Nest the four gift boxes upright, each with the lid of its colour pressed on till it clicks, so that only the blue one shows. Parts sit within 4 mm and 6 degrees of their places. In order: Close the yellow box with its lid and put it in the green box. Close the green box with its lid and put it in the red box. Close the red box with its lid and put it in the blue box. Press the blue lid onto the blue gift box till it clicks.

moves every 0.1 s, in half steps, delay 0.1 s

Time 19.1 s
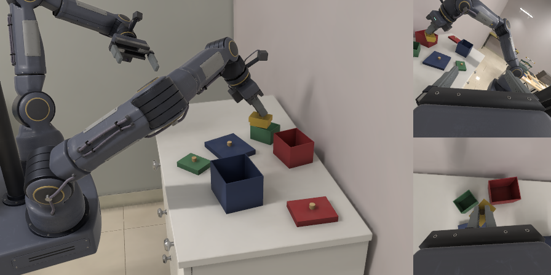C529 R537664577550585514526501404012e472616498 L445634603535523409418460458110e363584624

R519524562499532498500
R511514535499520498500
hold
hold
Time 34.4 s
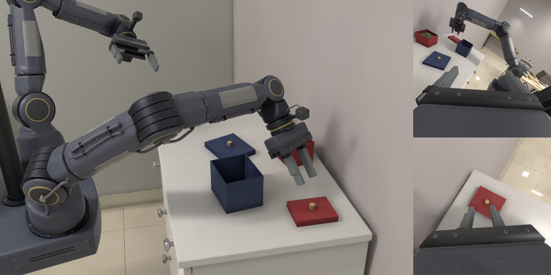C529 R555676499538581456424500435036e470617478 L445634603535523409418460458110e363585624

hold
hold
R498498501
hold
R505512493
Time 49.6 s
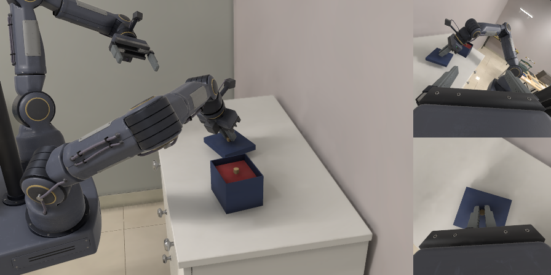C529 R511678569534585541578500437012e467615472 L445634603535523409418460458110e363584625

R495426433500506500500
R494434427500506500500
R495444420500506500500
R494454413500508500500
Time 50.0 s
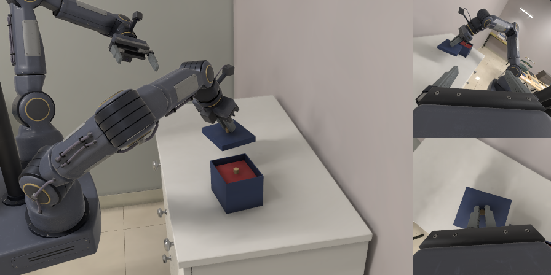C529 R510664554536585540575500433012e454608461 L445634603535523409418460458110e363584625

R493464407500508500500
R492474405498508501500e433488449
R491486404498510501500e434496451
R493498407500512500500
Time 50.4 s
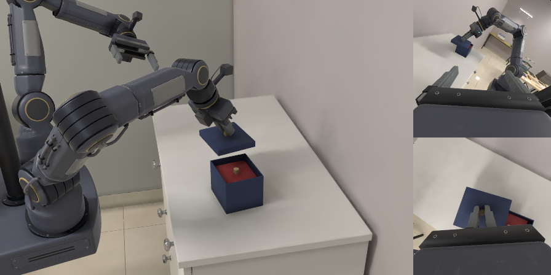C529 R508658533538585537570500429012e438604450 L445634603535523409418460458110e363585625

R493508416500512500500
R494514436500510500500
R498510465
hold
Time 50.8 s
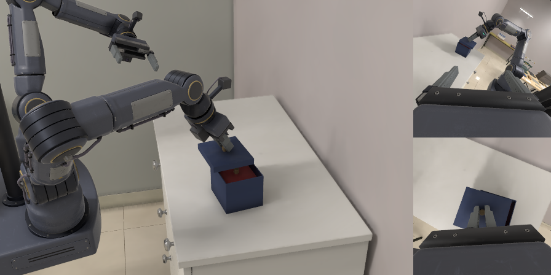C529 R507660519541585535565500424012e429605443 L445634603535523409418460458110e363585625

hold
R497498499
hold
R501498497
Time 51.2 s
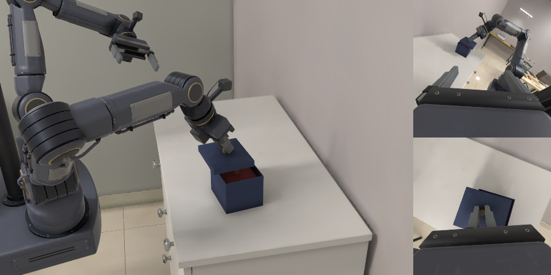C529 R507660519541585534565500424012e429605443 L445634603535523409418460458110e363585625

R515504490
R529508483
R528514484
R519516488
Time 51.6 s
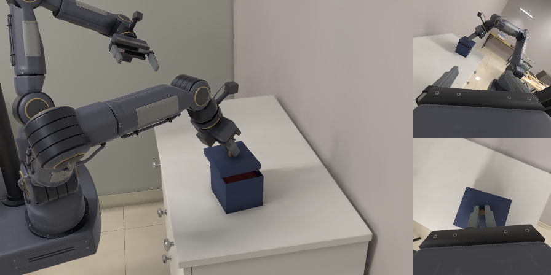C529 R513662516540585535565500424012e432608442 L445634603535523409418460458110e363585625

R508518494
R501518497
R497520499
R496522500
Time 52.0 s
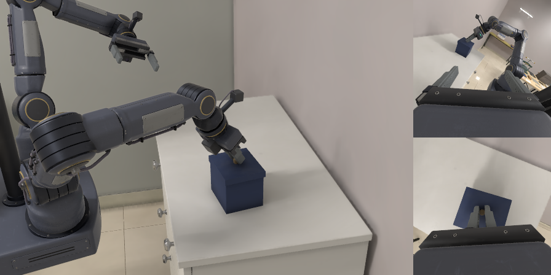C529 R514667515541585534565500424012e434609441 L445634603535523409418460458110e363585625

R498522501
R498522501
R497530499
R497536499
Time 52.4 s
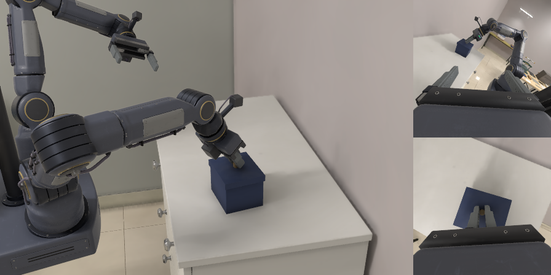C529 R514669515542584535565499424012e434610441 L445634603535523409418460458110e363585625

hold
hold
R497518499
R497502499
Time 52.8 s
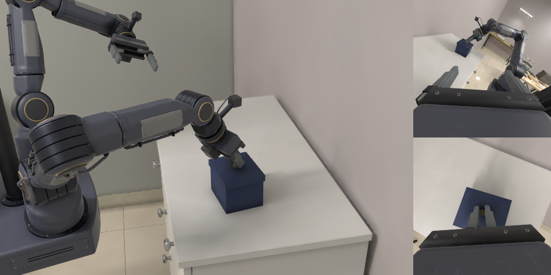C529 R514669516542583535565499424012e434610441 L445635603535523409418460458110e363585625

R497492499
R497484499
hold
hold
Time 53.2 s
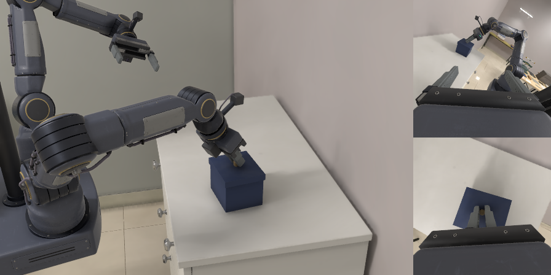C529 R514667515540585534565500424012e434609441 L445634603535523409418460458110e363585625

hold
R498496501
R498494501
R497490499
R497484499
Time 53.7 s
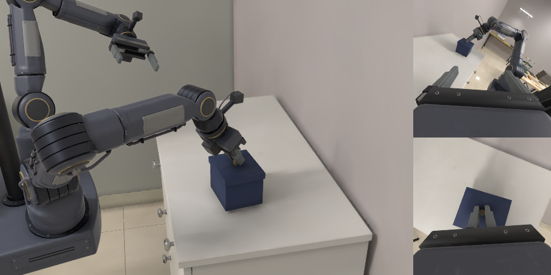C529 R514666515540585534565500424012e434609442 L445634603535523409418460458110e363585625

R497482499
R497482499
R497488499
hold
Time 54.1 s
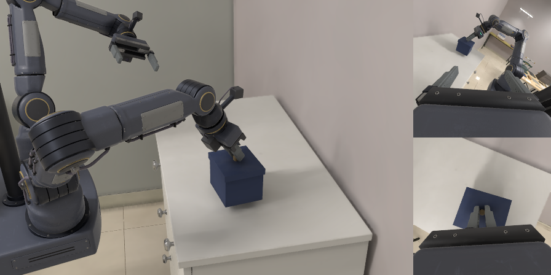C529 R514663515540585534565500424012e433608442 L445634603535523409418460458110e363585625

hold
R498498501
R498498501501500497500
hold
R497500499502500499500
R498508501502500499500
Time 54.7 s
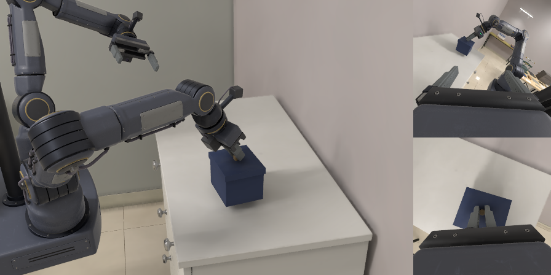C529 R514663516541584535565499424012e433608442 L445634603535523409418460458110e363585625

R498516501
R497520499
R497522499
R497524499
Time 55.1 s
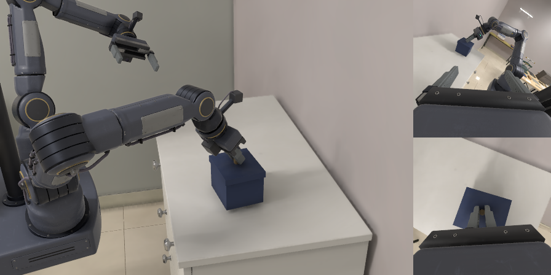C529 R514667515542584535565500424012e433610441 L445634603535523409418460458110e363585625

R497524499
R497532499
R497540499
hold
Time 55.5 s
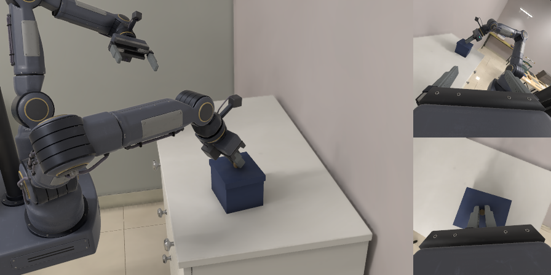C529 R514669516543583536565499424012e434610441 L445634603535523409418461458110e363585625

R496542497
hold
hold
R499520498
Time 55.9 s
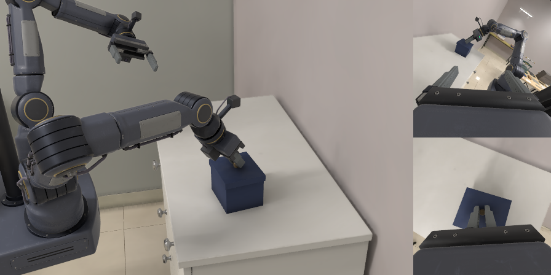C529 R514669516544582536565499424012e433610440 L445634603535523409418460458110e363585625

R499500498
R497490499
R497484499
R496484500
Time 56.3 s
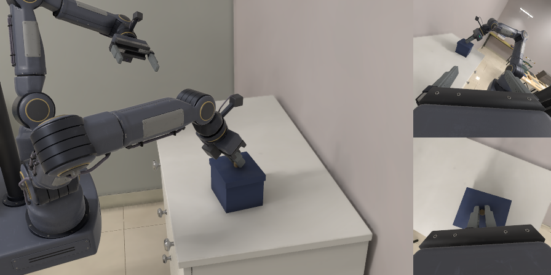C529 R514667516541584535565500424012e433610441 L446635603535523409418460458110e363585625

hold
hold
hold
R499490498
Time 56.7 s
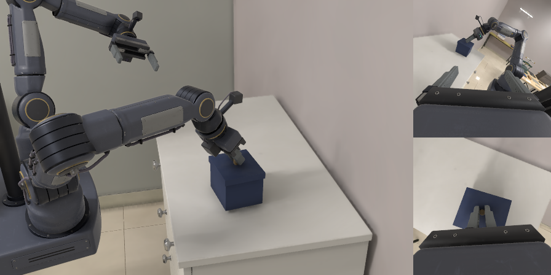C529 R514666516542584535565500424012e433609441 L445634603535523409418460458110e363585625

R497484499
R497482499
R497484499
R498488501
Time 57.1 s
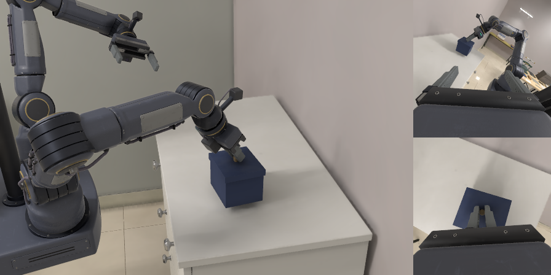C529 R514664515542584535565500424012e433609441 L445634603535523409418460458110e363585625

hold
hold
hold
R497498499501500497500
R498500501
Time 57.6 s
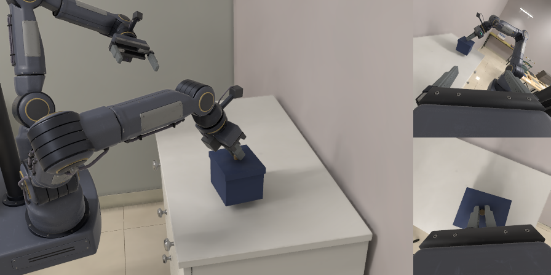C529 R514663516542583535565499424012e432609441 L445634603535523409418460458110e363585625

R498500501501500497500
R498502501502500499500
R497508499502500499500
R497516499
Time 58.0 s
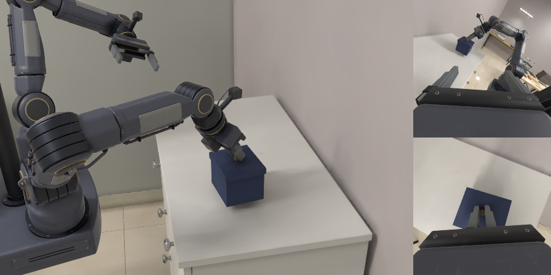C529 R514664516543583536565500424012e432609441 L445634603535523409418460458110e363585625

R497520499
R498522501
R497526499
R497528499
